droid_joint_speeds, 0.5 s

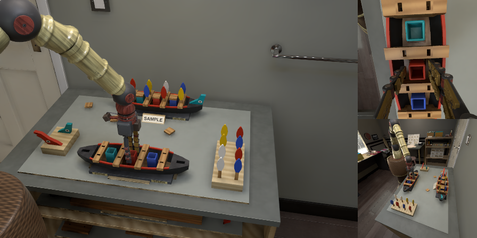R joints 42 22 35 89 0 34 49, 446 -377 97, -1 0 -100, 100 -2 -1, 54. Torso joints 318. Base. Camera -464 -735 966, 79 14 -59, 17 -99 -1

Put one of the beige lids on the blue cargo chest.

[-0.03, 0.00, -0.10, -0.09, 0.01, 0.18, 0.12, 0.59, 0.000, 0.000, 0.000, 0.000]
